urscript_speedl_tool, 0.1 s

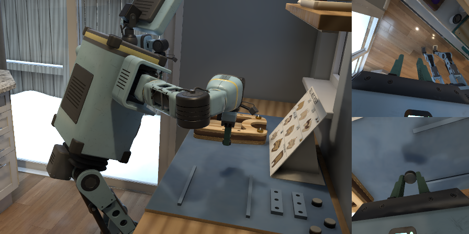R 217 510 1236, -1 100 0, -24 0 -97, 30. L -67 482 1943, 0 100 1, 14 1 -99, 35. Base. Camera 638, 2 33 94, 100 -5 0

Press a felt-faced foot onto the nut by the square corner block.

speedl(in_tool([-0.137, -0.243, -0.006, -0.03, 0.04, 0.00]), a=5) # right
rq_move(208) # right
speedl(in_tool([0.000, 0.000, 0.000, 0.00, 0.00, 0.00]), a=5) # left
rq_move(173) # left
set_base([0.000, 0.000, 0.00])
